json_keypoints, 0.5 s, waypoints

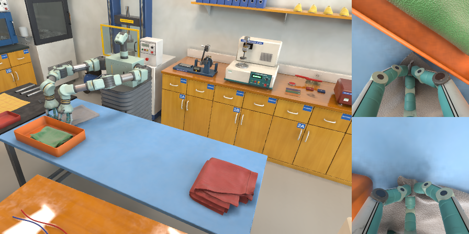R 624 -192 20, 0 1 -100, -96 27 0, 6, tips 0 -5 145, 11 8 146, -13 7 145. L 649 -45 24, 20 4 -98, 88 -45 16, 5, tips 0 9 147, 9 -6 148, -9 -6 148. Base. Camera 1616 1232 940, -79 -36 -50, -45 89 5
{"right": {"points": [624.5, -192.6, 139.7, 637.1, -195.2, 19.7, 611.7, -188.1, 19.8], "thumb": [0.0, -5.3, 144.7], "index": [10.8, 8.3, 146.2], "middle": [-12.7, 7.2, 145.0]}, "left": {"points": [624.9, -50.2, 141.2, 660.0, -50.7, 25.8, 638.4, -39.6, 21.8], "thumb": [0.0, 8.7, 147.4], "index": [9.1, -6.0, 147.6], "middle": [-9.5, -6.1, 147.7]}, "base": [0.0, 0.0, 0.000]}

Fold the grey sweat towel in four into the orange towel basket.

{"right": {"points": [622.8, -189.2, 137.1, 649.6, -195.9, 17.0, 595.4, -180.8, 17.2], "thumb": [0.0, 22.6, 123.1], "index": [-25.8, -14.7, 110.4], "middle": [22.6, -13.4, 112.9]}, "left": {"points": [625.1, -50.0, 139.2, 679.7, -60.5, 27.3, 619.0, -29.4, 16.2], "thumb": [0.0, -25.7, 121.7], "index": [-30.8, 17.6, 107.6], "middle": [31.7, 18.5, 106.3]}, "base": [0.0, -0.1, 0.000]}
